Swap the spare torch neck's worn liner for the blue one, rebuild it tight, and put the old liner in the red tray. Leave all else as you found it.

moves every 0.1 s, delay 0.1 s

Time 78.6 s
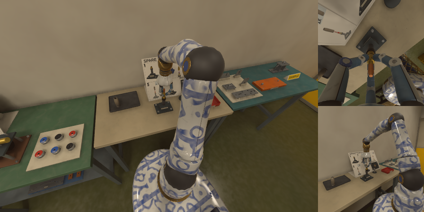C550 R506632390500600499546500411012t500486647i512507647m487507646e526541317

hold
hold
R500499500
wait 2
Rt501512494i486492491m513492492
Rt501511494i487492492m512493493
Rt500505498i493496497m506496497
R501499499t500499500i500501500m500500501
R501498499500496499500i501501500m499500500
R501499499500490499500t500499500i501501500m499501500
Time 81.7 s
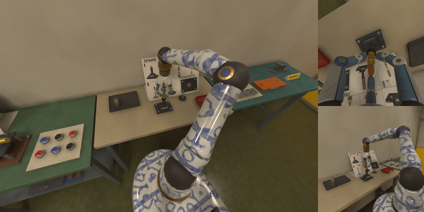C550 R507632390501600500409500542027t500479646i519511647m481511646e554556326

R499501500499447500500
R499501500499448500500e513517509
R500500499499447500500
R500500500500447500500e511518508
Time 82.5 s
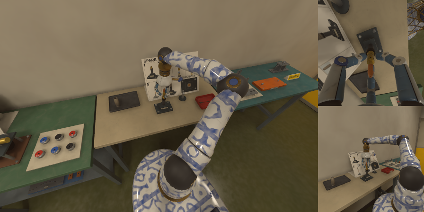C550 R507632390500600500463500407027t500479646i519511647m481511646e564572333

R499500500499447500500e505518508
R499500500500448500500
R500500500500448500500e504516507
R500500499500448500500
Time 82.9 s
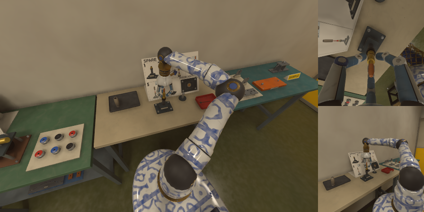C550 R507632390500600500541500409027t500479646i519511647m481511646e566579336

R499501500500461500500
R500500500500483500500
R500500500500496500500
hold
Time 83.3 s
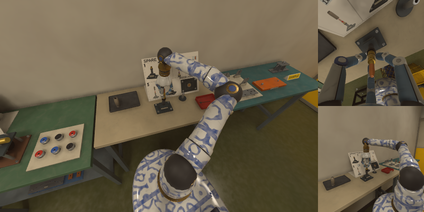C550 R506632390500600500570500429027t500479646i519511647m481511646e566581337

hold
Rt500504500i496498500m504497500
hold
Rt500504500i496497500m504497500
Rt500504500i496497500m504498500
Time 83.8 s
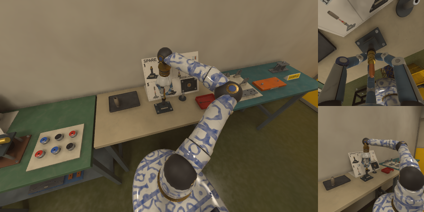C550 R506632390501600500570500429019t500483646i516509647m485509646e566581337

R500500499t500504500i500500499m504498500
Rt500502500i500500499m504498500
Rt500499500m504497500
Rt500503499i496498499m503498499
Rt500508497i490495496m508496496
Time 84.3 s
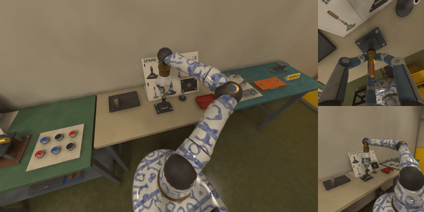C550 R506632390500600500570500429015t500484647i516509647m489506647e566581337

Rt500511495i487493494m510494493
Ri489493494
Rt500509496
hold
Rm510495495
R501499500500514500500e499499500
R501499500500536500500
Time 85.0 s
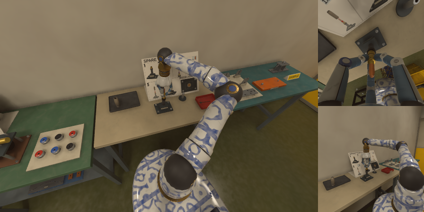C550 R506632390500600500564500423013t500486647i514508646m489506646e566581337

R501499500500550500500i489493494m510494494
R501499500500555500500t500511494i487492493m512494493e496484494
R501499500500555500500t500513493i486491492m513493492
R502499499500555499500m514493491
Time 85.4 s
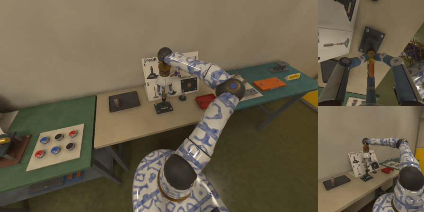C550 R506633390500600500491500400012t500485646i514508646m489506646e565574334

R502499499501555499500i486491492e494483492
R502499499501555500500
R502498499500555500500
R501498498500555500500e490482492
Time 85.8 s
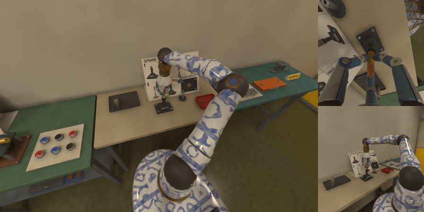C550 R506633390500600500421500439013t500485646i513508646m488506646e561566330

R501498498500555500500
R501498498500554500500
R501498498500555500500e488482491
R501498498500554500500
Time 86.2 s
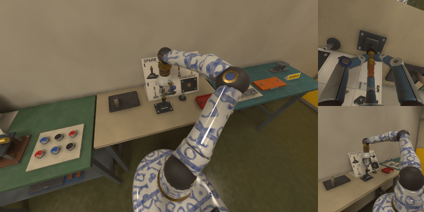C550 R507633390500600500402500518013t500486646i513508646m488506646e556559327

R500498498500554500500i488489493m516491491e486483491
R500498498501554500500
R500498498501554500500e485485492
R500498498500554500500
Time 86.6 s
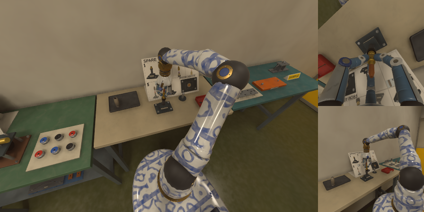C550 R507633390501600500446500584012t500486646i514508647m489506646e550552324

R499498498500554500500i486489491m515492491
R499497499501555500500e483488493
R499497499501555500500
R499498499501554500500
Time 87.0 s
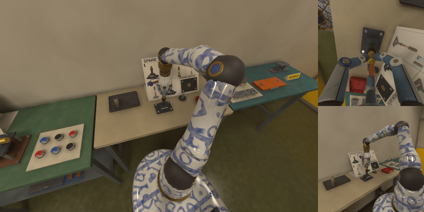C550 R507633390501600500526500597012t500486646i515508647m490506646e542547321

R499498499501553500500e485491495
R499497500501554500500
R499497500500554500500
R499497501501554500500
